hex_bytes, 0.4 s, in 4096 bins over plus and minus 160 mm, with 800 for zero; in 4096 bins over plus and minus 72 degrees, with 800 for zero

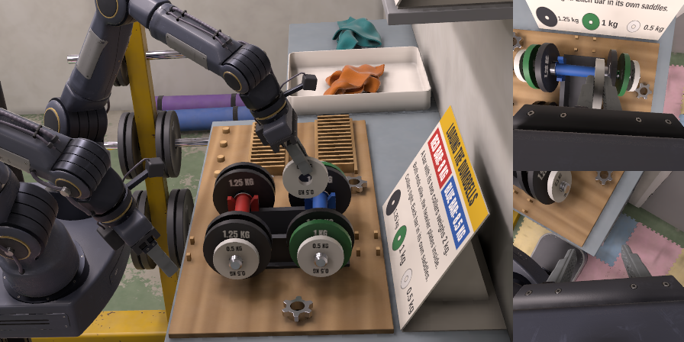R -217 782 1127, 37 90 23, 52 0 -85, 69. L 36 776 1393, 43 90 -1, -5 1 -100, 13. Base. Camera 1853, -4 49 87, 100 7 0

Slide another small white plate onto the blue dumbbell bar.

7FD8048008008008006098A0D4F8C0800800800F04800800800
